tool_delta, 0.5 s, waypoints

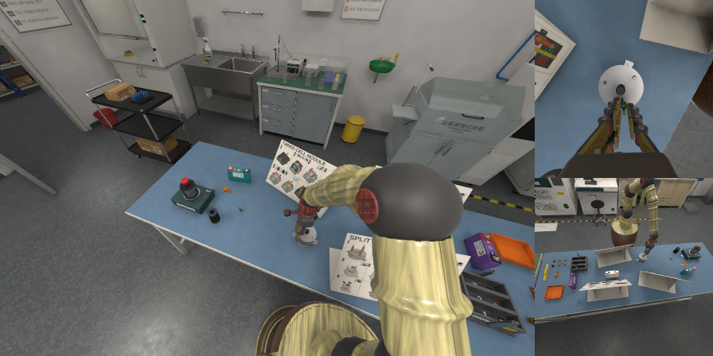R 161 812 380, 0 100 0, 4 0 -100, 12. Base. Camera 921, 0 75 66, 100 0 0

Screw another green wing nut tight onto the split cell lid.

R441464444501500519516 B500500500
